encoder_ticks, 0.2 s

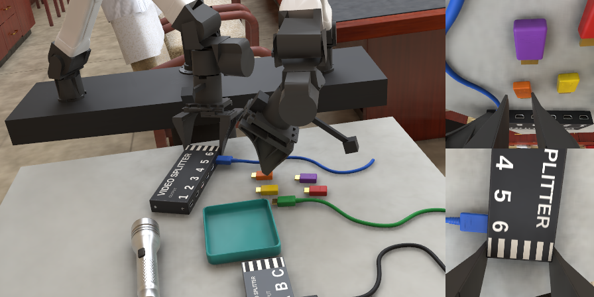R joints 61 36 97 44 103 -103, 333 23 19, 21 -7 -97, -29 -96 0, 70. L joints 13 38 91 54 53 -89, 429 146 25, -18 -58 -79, 98 -21 -7, 27. Camera 1270 110 513, -88 -5 -47, 1 99 -11
2739,2458,3154,2550,3218,880,70,2194,2478,3087,2668,2647,1034,27

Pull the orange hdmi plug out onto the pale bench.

2741,2451,3166,2538,3217,840,60,2205,2472,3063,2719,2631,1070,27
